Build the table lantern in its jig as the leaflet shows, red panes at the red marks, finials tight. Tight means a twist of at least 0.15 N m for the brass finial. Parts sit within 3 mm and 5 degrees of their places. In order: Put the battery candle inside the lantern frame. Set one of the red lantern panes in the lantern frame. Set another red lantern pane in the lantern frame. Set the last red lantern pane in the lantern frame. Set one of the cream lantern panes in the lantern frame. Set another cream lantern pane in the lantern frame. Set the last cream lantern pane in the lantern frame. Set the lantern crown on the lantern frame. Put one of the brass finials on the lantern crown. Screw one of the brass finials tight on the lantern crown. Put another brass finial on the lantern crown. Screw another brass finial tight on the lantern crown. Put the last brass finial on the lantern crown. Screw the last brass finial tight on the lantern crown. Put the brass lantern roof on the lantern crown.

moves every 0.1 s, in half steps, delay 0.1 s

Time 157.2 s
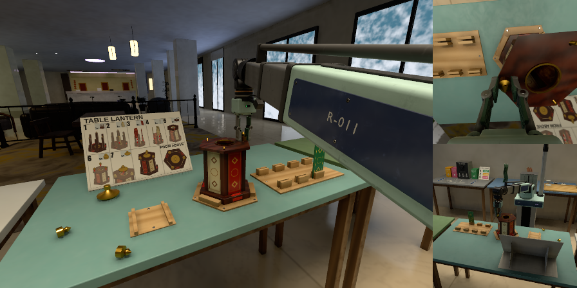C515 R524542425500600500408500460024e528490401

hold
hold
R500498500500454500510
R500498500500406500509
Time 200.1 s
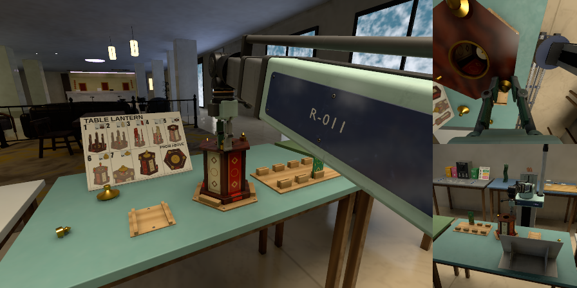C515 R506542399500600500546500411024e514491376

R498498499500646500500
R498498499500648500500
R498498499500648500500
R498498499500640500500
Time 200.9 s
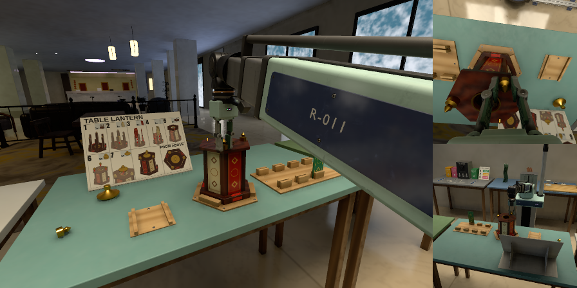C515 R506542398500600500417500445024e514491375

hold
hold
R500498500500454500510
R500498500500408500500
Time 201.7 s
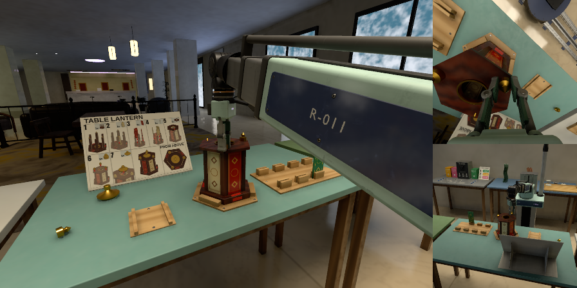C515 R506542398500600500469500405024e514491375

R498498499500352500500
R500498500500352500500
R502500501500354500500
R500500500500354500500
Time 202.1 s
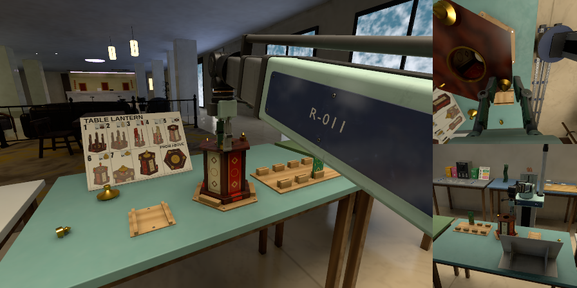C515 R506542398500600500550500414034e514491375

R500500500500352500500
R500500500500352500500
R500500500500352500500
R500500500500352500500
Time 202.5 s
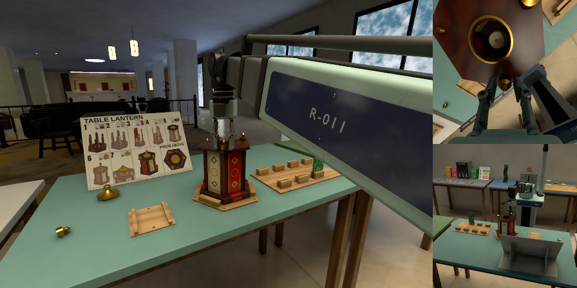C515 R506542398500600500598500479034e514491375

R500500500500352500500
R500500500500354500500
R500500500500354500500
R500500500501354498500
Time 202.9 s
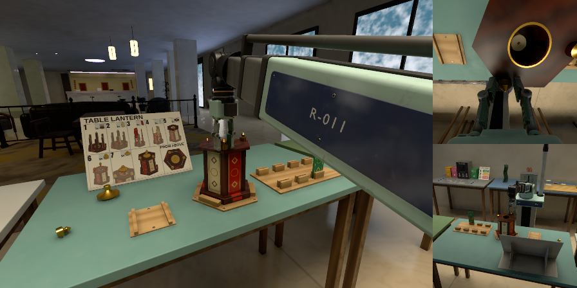C515 R506542398500600500581500559034e514491375

R500500500501352498500
R500500500501352498500
R500500500500352500500
R500500500500352500500
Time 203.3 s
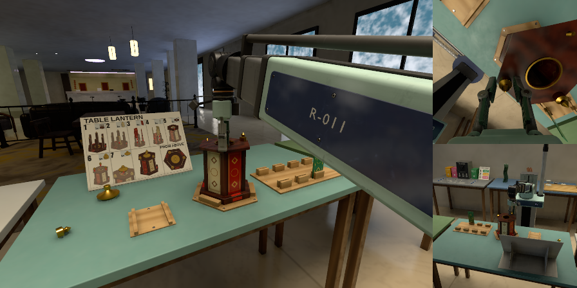C515 R506542398500600501511499599034e514491375

R500500500500352500500
R500500500500352500500
R500500500500352500500
R500500500500354500500
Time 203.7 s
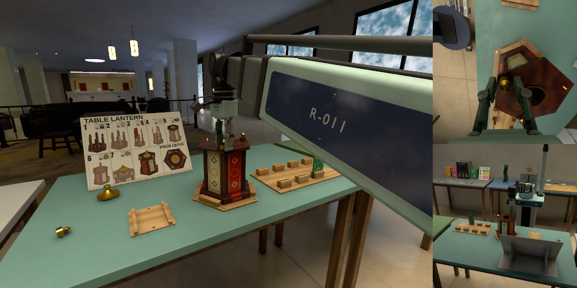C515 R506542398500600500433500574034e514491375

R500500500500354500500
R500500500500360500500
R500500500500398500500
R500500500500450500484
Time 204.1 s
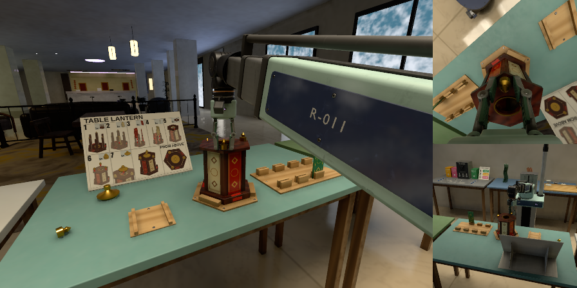C515 R506542398500600500401500512034e514491375

R500500500500524500500
R500500500500586500500
R500500500500624500500
R500500500500640500500
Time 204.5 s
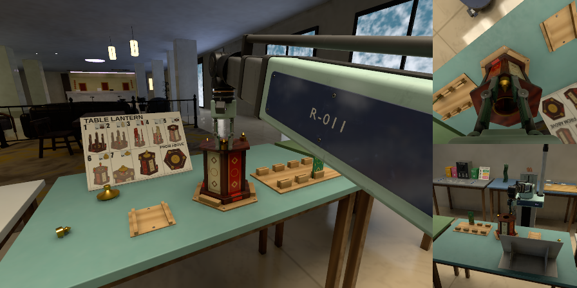C515 R506542398500600500401500517024e514491375

R500500500500646500492
R500500500500648500500
R500500500500648500500
R500500500500648500500
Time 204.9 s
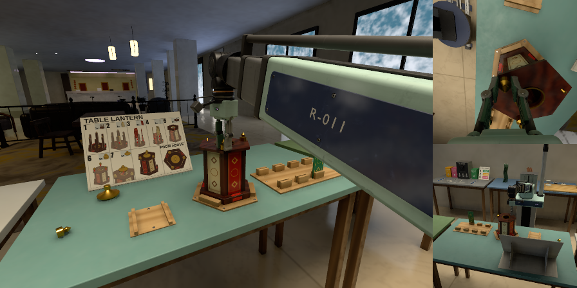C515 R506542398500600500445500584024e514491375

R501500498500648500500
R501500498500648500500
R501500498500648500500
R501500498500648500500
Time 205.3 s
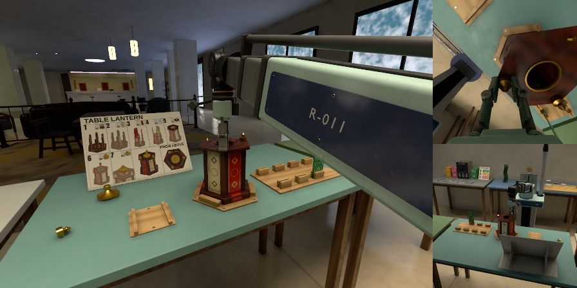C515 R505542398500600500526500597024e514491375

R501500498500648500500
R501500498500646500500
R501500498500646500500
R501500498500648500500
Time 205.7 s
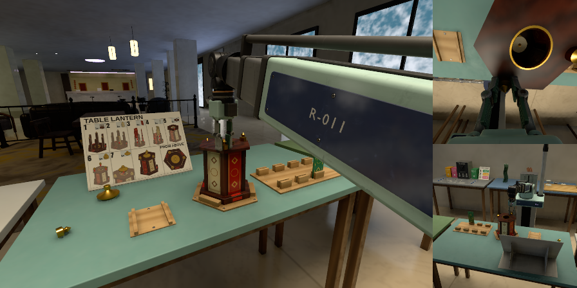C515 R506542399500600501589500546024e514491375

R501500498500648500500
R500500497499648502500
R500498497499648502500
R500498497499648502500
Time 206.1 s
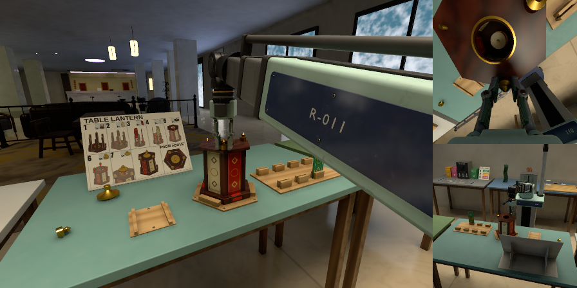C515 R506542399500600500594500465024e514491375

R500498497499648502500
R500498497500646500500
R500498497500646500500
R498498499500648500500
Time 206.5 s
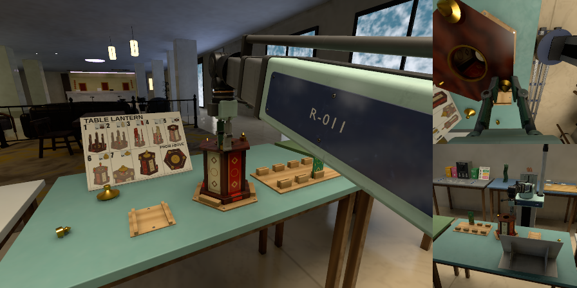C515 R506542398500600500537500407024e514491376

R498498499500648500500
R498498499500648500500
R498498499502648501500
R498498499502640501500
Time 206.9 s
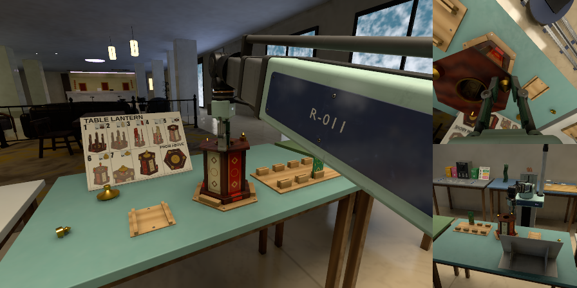C515 R506542398500600500455500410024e514491376

R498498499502600501500
R498498499500556500500
hold
hold
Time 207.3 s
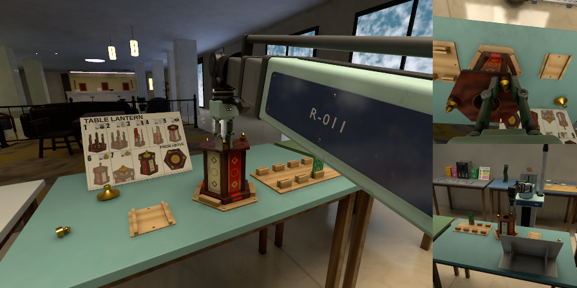C515 R506542398500600500416500446024e514491375

hold
hold
R500498500500454500510
R500498500500406500509
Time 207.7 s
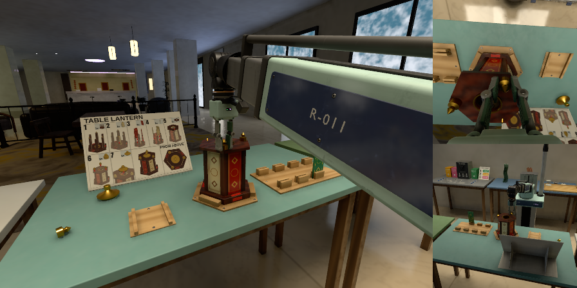C515 R506542398500600500415500447024e514491375

R500498500500370500500
R500500500500358500500
R500500500500354500500
R500500500500352500500
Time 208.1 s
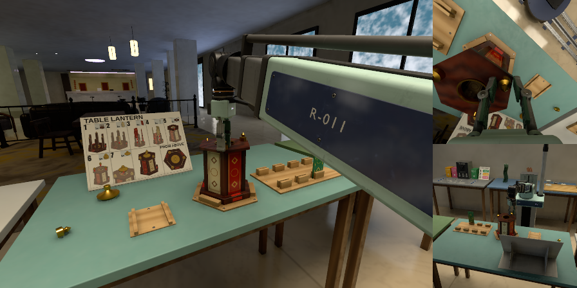C515 R506542398500600500460500408033e514491375

R500500500500352500500
R500500500500352500500
R500500500500354500500
R500500500500354500500
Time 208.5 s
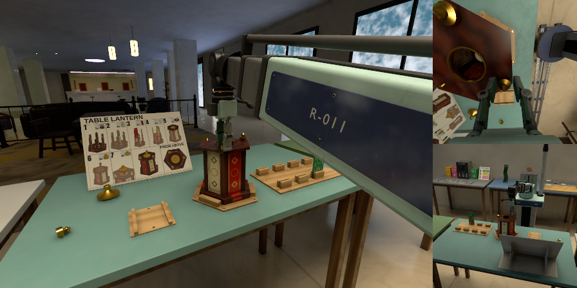C515 R506542398500600500550500414033e514491375

R500500500500352500500
R500500500500352500500
R500500500500352500500
R500500500500352500500
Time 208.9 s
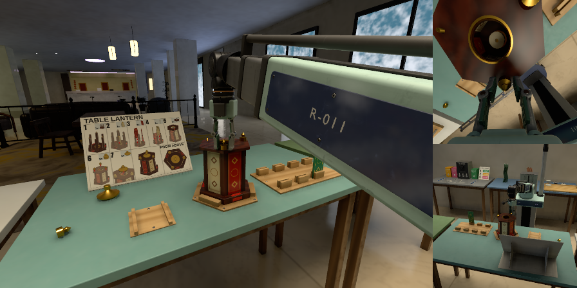C515 R506542398500600500598500479033e514491375

R500500500500352500500
R500500500501354498500
R500500500501354498500
R500500500500354500500
